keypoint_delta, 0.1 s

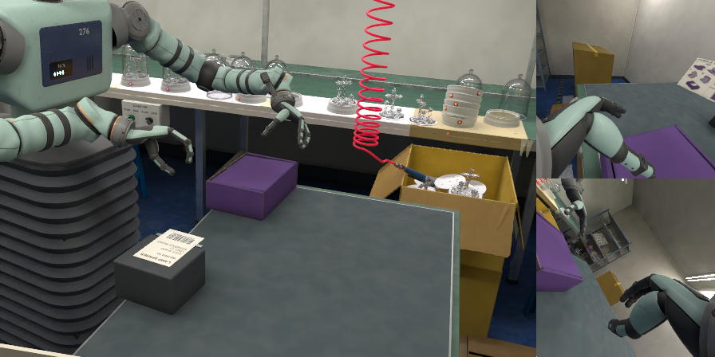R -166 429 1069, 59 78 -20, 80 -59 8, 31, tips 13 17 104, 17 61 105, 4 61 105. L 55 451 1318, -39 57 -73, -90 -8 42, 81, tips 13 11 103, 18 -88 105, 3 -90 105. Base. Camera 1416, 2 39 92, 100 -4 0

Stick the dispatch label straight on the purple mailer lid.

R489505485511492486511477476t500500500i500500500m500499500 L500500500t499500500i500499500m500501500 B500500500
